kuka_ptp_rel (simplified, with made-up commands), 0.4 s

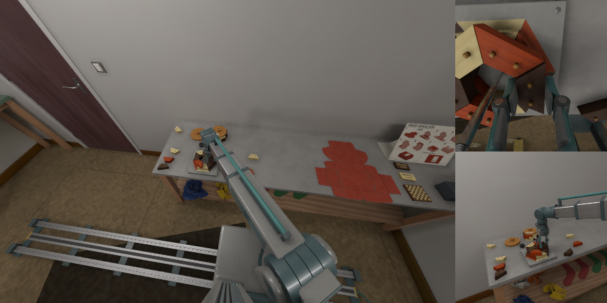R joints -35 80 94 94 0 -80 -146, 576 362 66, 0 0 -100, 1 -100 0, 32. Torso joints 552. Base. Camera 28 180 899, 60 8 -80, 14 -99 0

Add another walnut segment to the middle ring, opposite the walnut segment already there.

PTP_REL {A1 -0.03, A2 -0.87, A3 1.5, A4 1.6, A5 0.00, A6 0.76, A7 0.03}
GRIP(0.0)
SET_torso({t1 -0.8})
